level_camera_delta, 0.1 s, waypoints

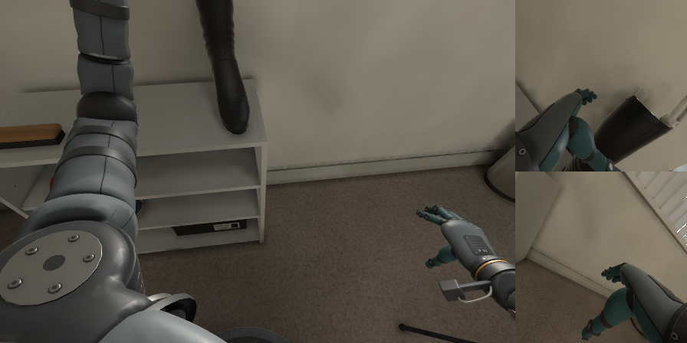R 398 526 242, 2 91 41, 5 -41 91, 96, tips 15 -12 123, 21 106 124, 4 106 125, -12 107 122, -28 104 102. L -154 20 599, 51 27 81, 84 3 -54, 96, tips 15 28 114, 21 -121 115, 4 -122 115, -12 -123 112, -29 -118 91. Camera 1032, 0 76 65, 100 0 0

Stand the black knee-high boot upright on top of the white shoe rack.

R500501500500499500500t500500500i500500500r500500500 L486498477499500500500t500501500i500500500m500500499r500501500l500500500
